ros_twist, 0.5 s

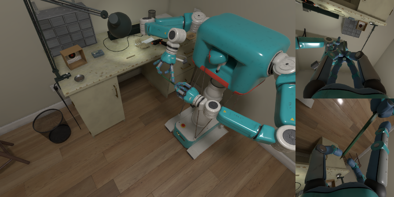R 423 -135 946, 36 6 -93, 93 -9 35, 21, tips 0 -17 111, 92 0 112, 0 17 111, -96 0 109. L 416 -21 936, 12 -99 -5, 49 10 -87, 2, tips 0 7 122, 8 0 123, 0 -8 122, -7 0 122. Camera 881 372 1540, -37 -52 -77, -82 57 1

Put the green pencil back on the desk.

right_twist: {linear: {x: 0.013, y: 0.000, z: -0.026}, angular: {x: -0.04, y: -0.01, z: 0.06}}
right_gripper: {position: 0.015}
right_thumb: {thumb_x: 0.000, thumb_y: 0.004, thumb_z: -0.003}
right_index: {index_x: -0.002, index_y: 0.000, index_z: 0.002}
right_middle: {middle_x: 0.000, middle_y: -0.008, middle_z: -0.004}
right_ring: {ring_x: 0.003, ring_y: 0.000, ring_z: 0.002}
left_twist: {linear: {x: 0.000, y: 0.000, z: 0.000}, angular: {x: 0.00, y: 0.00, z: 0.00}}
left_gripper: {position: 0.000}
left_thumb: {thumb_x: 0.000, thumb_y: 0.000, thumb_z: 0.000}
left_index: {index_x: 0.000, index_y: 0.000, index_z: 0.000}
left_middle: {middle_x: 0.002, middle_y: -0.001, middle_z: 0.001}
left_ring: {ring_x: 0.000, ring_y: 0.000, ring_z: 0.000}
